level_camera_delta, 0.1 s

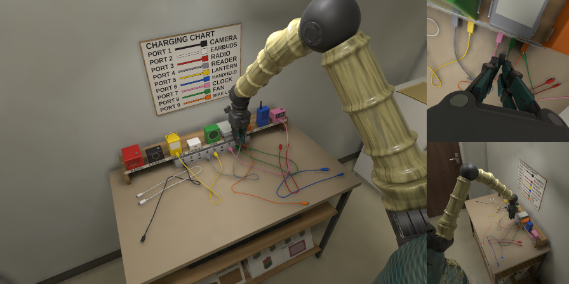R 76 725 875, -1 100 2, 90 0 44, 11. Base. Camera 852, -4 64 76, 100 5 0

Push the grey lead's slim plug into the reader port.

R497514514501503500489 B500500500
